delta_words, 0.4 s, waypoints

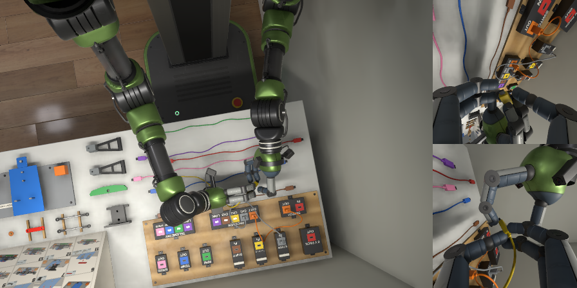R 113 1274 -29, 97 13 21, 15 -99 -6, 0, tips 0 -5 128, 12 12 132, -12 1 128. L 118 1287 -22, -21 76 -61, 42 -50 -76, 20, tips 0 19 129, 12 -17 130, -12 -19 131. Base. Camera 1401, 0 100 8, 100 0 0

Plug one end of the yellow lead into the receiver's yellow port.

R left 1 near 2 tipnear 1 ccw 1t500508496i500483488m500496497 L right 10 up 11 away 19 tipaway 3 ccw 5 tipleft 3t500500500i500499500m500501499 B500500500
